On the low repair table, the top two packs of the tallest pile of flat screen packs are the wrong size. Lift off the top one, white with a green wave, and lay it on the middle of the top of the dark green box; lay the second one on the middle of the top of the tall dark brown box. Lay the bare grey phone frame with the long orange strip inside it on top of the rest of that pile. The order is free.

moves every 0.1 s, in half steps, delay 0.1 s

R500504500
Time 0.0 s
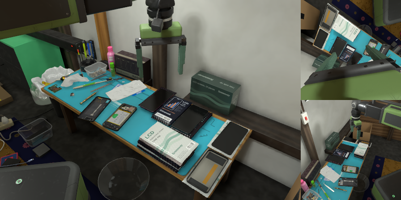C538 R504596406500600500401500490110e483529392

R500508500
R500516500e500512500
R500530500e500526500
R500546500e500540500
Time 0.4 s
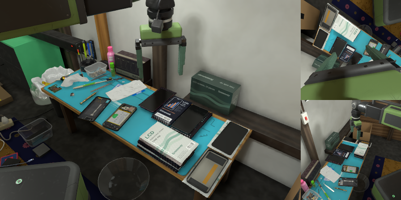C538 R504597406500600500401500490110e483530392

R500560500e500552500
R500572500e500558500
R500576502e500558500
R500574502e500558500
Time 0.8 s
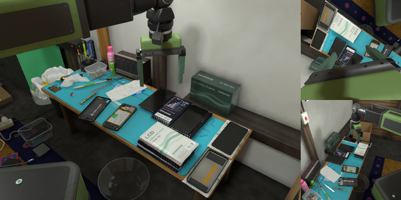C538 R504605406500600500401500490110e483538392

R500576500e500558500
R500574500e500558500
R500576500e500558500
R500574500e500558500
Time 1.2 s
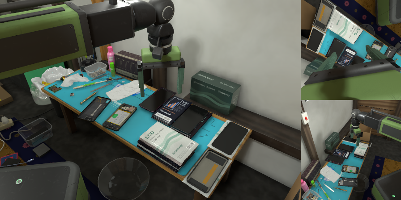C538 R504615406500600500401500490110e483548392

R500576500e500558500
R500576500e500558500
R500576500e500558500
R500576500e500558500
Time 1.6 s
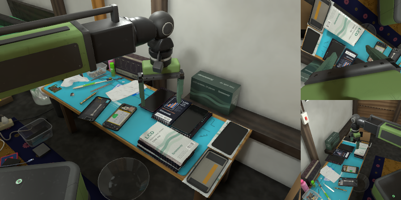C538 R504625406500600500401500490110e483558392

R500574500e500558500
R500566500e500558500
R500552500e500548500
R500534500e500530500
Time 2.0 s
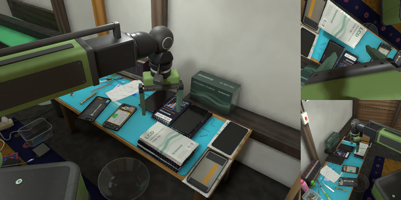C538 R504635406500600500401500490110e483568392

hold
hold
hold
R503504486500486500500
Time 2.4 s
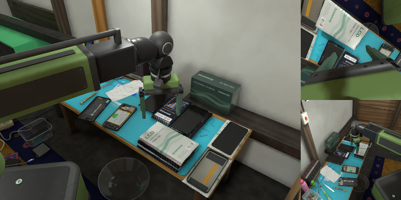C538 R504638406500600500401500490110e483571392

R507504469500470500500
R512504451500450500500
R515504441500438500500
R516504432500432500500
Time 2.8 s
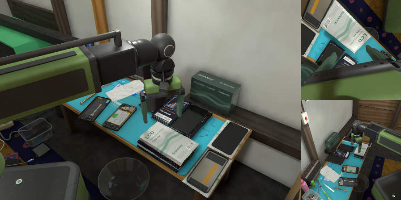C538 R505638400500600500404500472110e483571389

R516504430500432500500
R516504434500436500500
R515504442498442500500
R512504455498454500500
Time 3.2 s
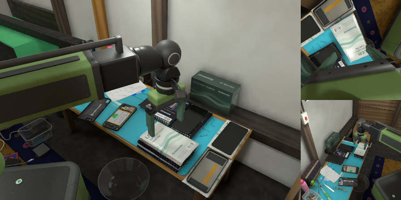C538 R508638389500600501421500438110e485571379

R507504467498466500500
R504504480500480500500
R503504490500490498500
hold
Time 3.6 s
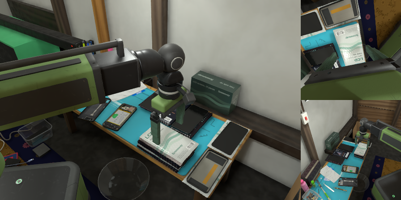C538 R509638384499600500434500424110e487571374

R500504500500498500500
R500504500
hold
hold
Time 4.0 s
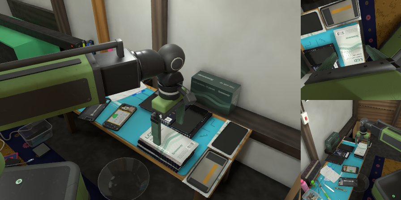C538 R509638384500600500435500424110e487571374

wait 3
R500514500e498510500
R500530500e498526500
R500548500e498542500
R500556500e498552500
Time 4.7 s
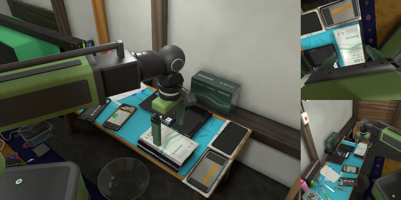C538 R509639384500600500435500424110e487573374

R500550500e498548500
R500534500e498532500
hold
hold
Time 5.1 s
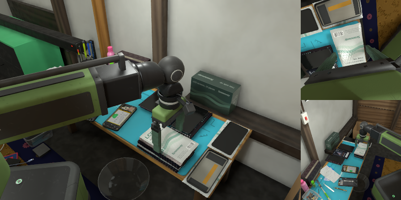C538 R509647384500600500435500424110e487580374

hold
R500504500500500500497
hold
R500504500500500500497
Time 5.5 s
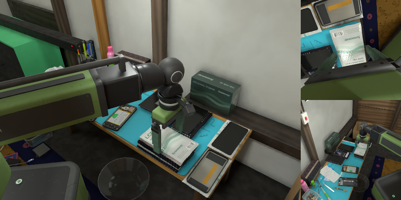C538 R509647384500600500435500424107e487581374

hold
R500504500500500500497
hold
R500504500500500500497
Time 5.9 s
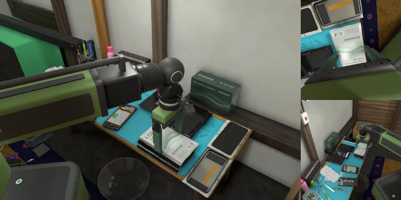C538 R509647384500600500435500424101e487581374

hold
R500504500500500500497
hold
hold
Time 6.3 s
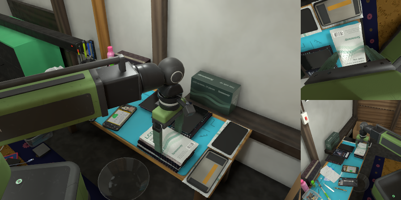C538 R509647384500600500435500424098e487581374

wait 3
R500498500e498494502
R500484500e498480502
R500464500e498464502
R500446500e498450502
R500432500e498442502
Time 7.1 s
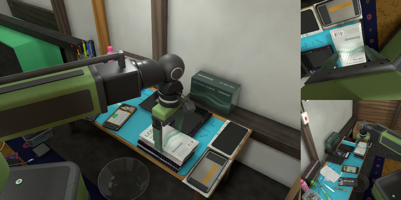C538 R509644384500600500435500424098e487578374

R500430500e498442502
R500432500e498442502
R500432500e498442502
R500440500e498442502
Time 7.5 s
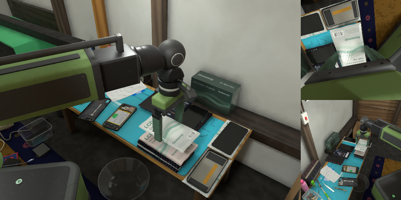C538 R509634384500600500435500424098e487568374

R500456500e498452502
hold
hold
hold
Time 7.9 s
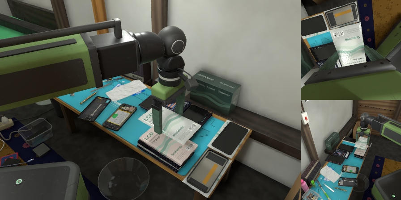C538 R509626384500600500435500424098e487560374

hold
R518504525
R538502549502500498500
R559502577
R572502594504500496500
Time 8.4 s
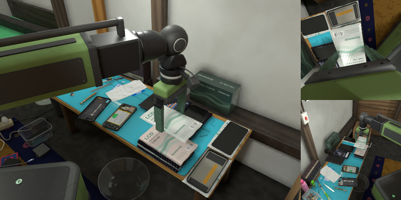C538 R511626387500600500435500424098e489560376

R581504607
R586504611504500496500
R586504611
R586504611506500496500
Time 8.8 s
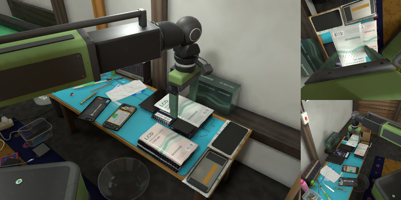C538 R524626403501600502435502424098e501560391

R586504611
R586504611506500496500
R588504609506500496500
R586504609506500496500
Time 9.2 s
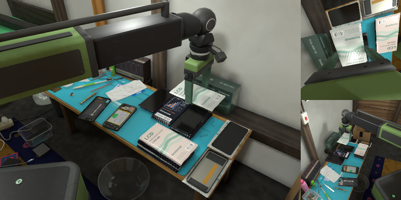C538 R538626421503600504435505424098e515560406

R581502601506500496500
R572502590506500496500
R556502571
R540502551504500496500
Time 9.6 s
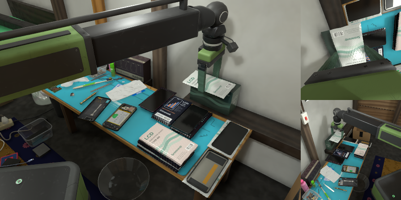C538 R552626438505600506436508424098e527560421

R525502530
hold
hold
hold
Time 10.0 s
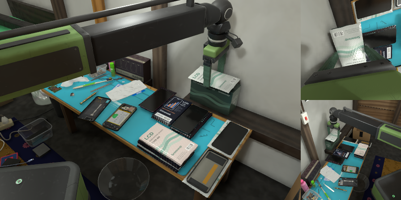C538 R557626445507599508436510424098e532560426

hold
R500508500
R500518500e502516498
R500532500e502528498
R500536500e500532498
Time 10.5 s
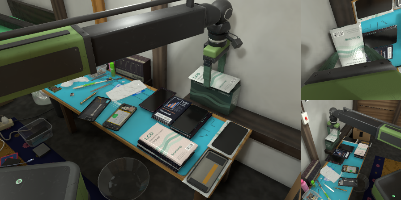C538 R557627445507599508436510424098e532560426

R500528500e500524500
hold
hold
R500504500500500500508
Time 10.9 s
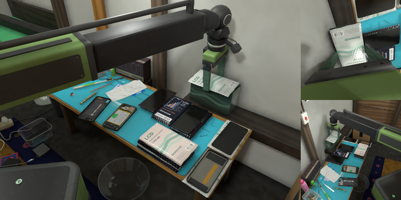C538 R557631445507599508436510424099e532565426

hold
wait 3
R500504500500500500510
R500504500500500500506
R500504500502500500500
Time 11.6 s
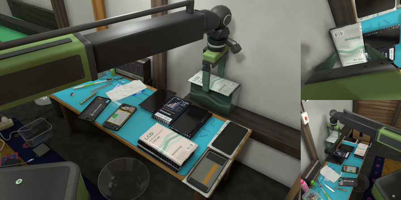C538 R557631445507599508436510424109e532565426

R500502500504500498500
R500502500504500496500
R500502500506500496500
R500502500506500496500
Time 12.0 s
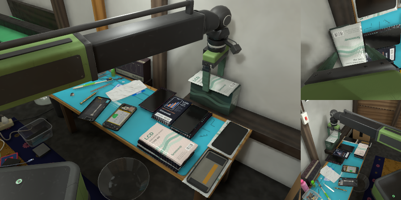C538 R557631445508599509436512424105e531565425

R500502500
hold
hold
R500504500500500500497
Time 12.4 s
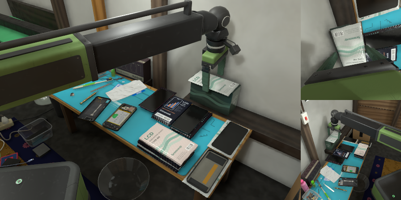C538 R557630445510599512436515425105e530565424

hold
R500504500500500500497
hold
R500504500500500500497
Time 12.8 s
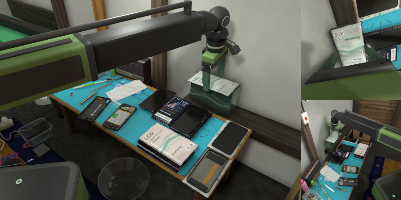C538 R557630445510599512436515425100e530565424

hold
R500504500500500500497
hold
R500504500500500500497
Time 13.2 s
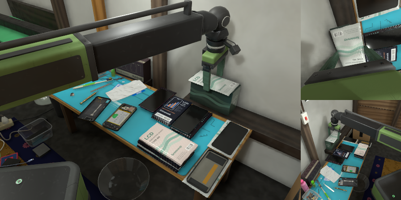C538 R557630445510599512436515425094e530565424

hold
R500504500500500500497
hold
R500504500500500500497
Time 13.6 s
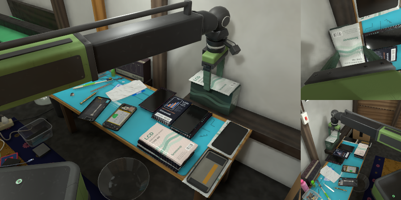C538 R557630445510599512436515425088e530565424

hold
R500504500500500500497
hold
R500504502500500500497
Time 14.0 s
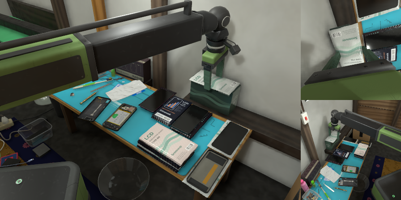C538 R557630445510599512436515425082e530565424

hold
R500504500500500500497
R500504500
R500504500500500500505
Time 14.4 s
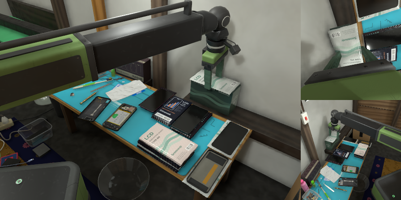C538 R557630445510599512436515425076e530565424

R498504498
R496504496
hold
hold
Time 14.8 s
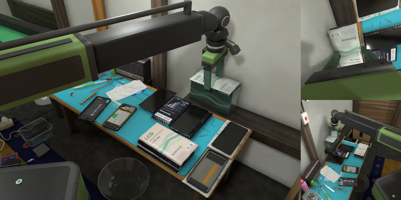C538 R557630445510599512436515425081e529565424

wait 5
R500502500
R500494500e498490498
R500480500e498476498
R500468500e498464498
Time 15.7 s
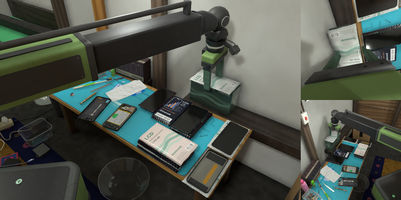C538 R557630445510599512436515425081e529564423

R500466500e498462498
R500476500e498472498
hold
hold
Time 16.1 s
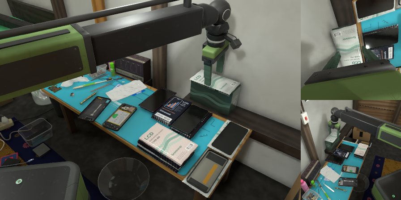C538 R557625445510599512436515425081e529559423

hold
hold
R482506477
R462506453498500502500
R439506425494500504500
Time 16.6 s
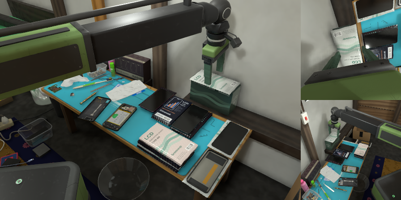C538 R556624444510599512436515425081e529558423

R424506408492500505529
R415506397493500507500
R413506393493500507500
R412506391493500507500
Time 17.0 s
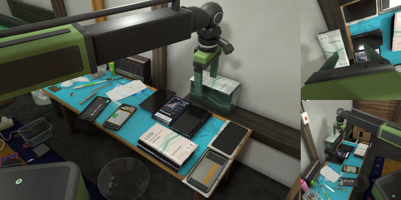C538 R545624430508599509436512424104e519558411

R413506393493500507500
R414506391493500507500
R414506391493500507500
R414506391493500507500
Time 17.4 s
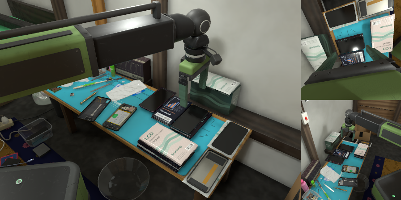C538 R531625412504600505435507424110e506558397

R415504393493500507500
R421504398493500507500
R430504412
R446504430
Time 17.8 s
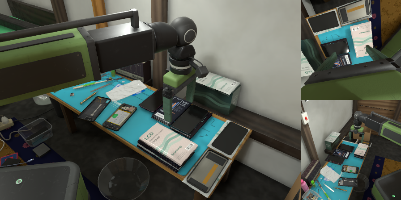C538 R517625394501600502435502424110e494558382

R462504451
R477504470
R489504485
hold
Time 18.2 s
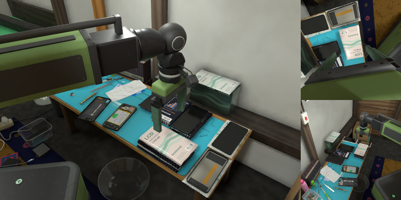C538 R509625385500600501435501424110e487558374

R498504498
hold
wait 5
R500508500
R500518500e500514502
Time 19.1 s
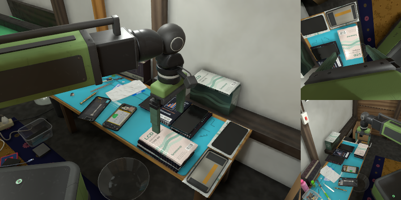C538 R509625384500600500435500424110e486558374

R500536500e500532502
R500554500e500546502
R500570500e500556502
R500576500e500558502
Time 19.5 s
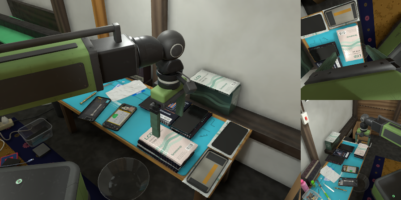C538 R509630384500600500435500424110e486562374

R500574500e500558502
R500574500e500558502
R500576500e500558502
R500572500e500558502
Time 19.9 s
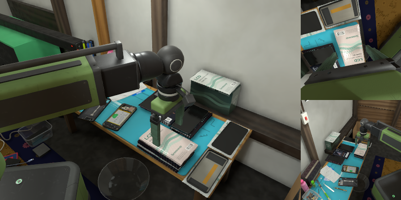C538 R509640384500600500435500424110e486572374

R500560500e500556502
R500542500
hold
hold
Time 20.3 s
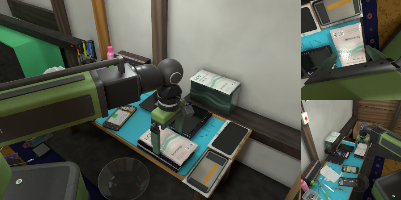C538 R509649384500600500435500424110e486582374

hold
R500502500500500500497
hold
R500504500500500500497
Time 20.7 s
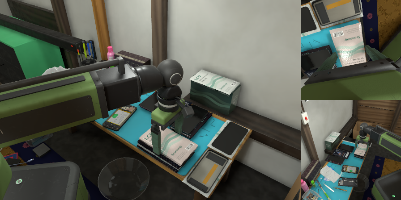C538 R509649384500600500435500424107e486582374

hold
R500504502500500500497
hold
R500504500500500500497
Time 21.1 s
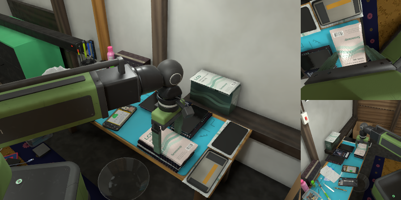C538 R509649384500600500435500424101e486582374

hold
R500504500500500500497
hold
hold
hold
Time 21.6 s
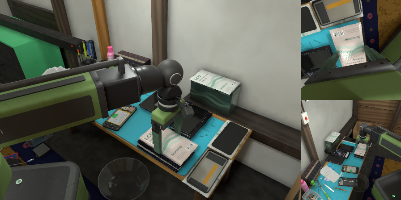C538 R509649384500600500435500424098e486582374

R500500500
R500488500e500484502
R500472500e500468502
R500452500e500454502
R500438500e500446502
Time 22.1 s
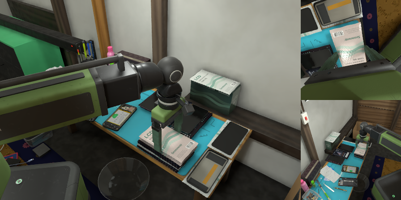C538 R509646384500600500435500424098e486580374

R500432500e500442502
R500430500e500442502
R500430500e500442502
R500434500e500442502
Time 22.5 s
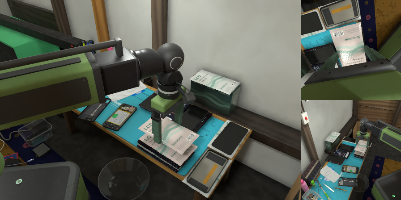C538 R509636384500600500435500424098e486571374

R500444500e500442502
R500460500e500458502
hold
hold
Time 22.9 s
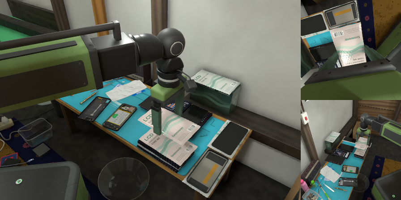C538 R509627384500600500435500424098e486561374

hold
R484504523
R464504551
R445504583
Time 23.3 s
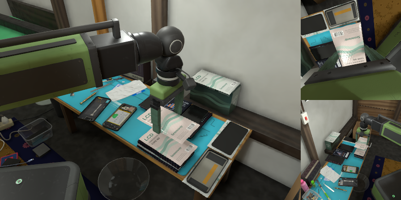C538 R507627386500600500435500424098e486560374

R433504604500498500500
R426504615
R422504621500498500500
R424504623
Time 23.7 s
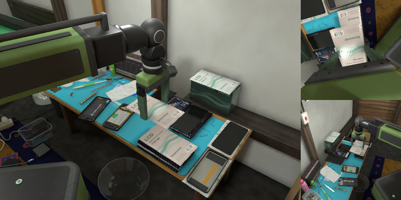C538 R497627402500600500436500423098e477560387

R426504625500498502500
R428504625
R431504626502498502500
R433504628502498500500
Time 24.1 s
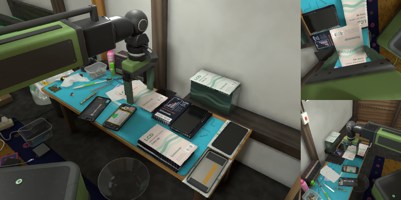C538 R485627423500600499437499423098e467560404

R435504630
R439504632502496500500
R443504633
R447504635
